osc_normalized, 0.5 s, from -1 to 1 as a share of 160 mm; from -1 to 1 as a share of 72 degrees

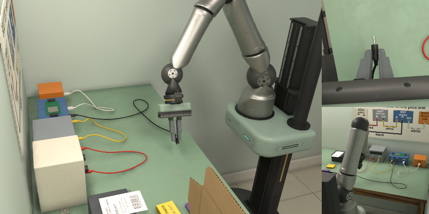R 455 137 68, 5 45 -89, 99 -11 0, 10. Base. Camera 874 1077 743, -31 -82 -48, -94 33 4

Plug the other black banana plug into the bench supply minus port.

[0.667, 0.338, 0.083, 0.008, 0.000, -0.459, 1.00, 0.000, 0.000, 0.000]
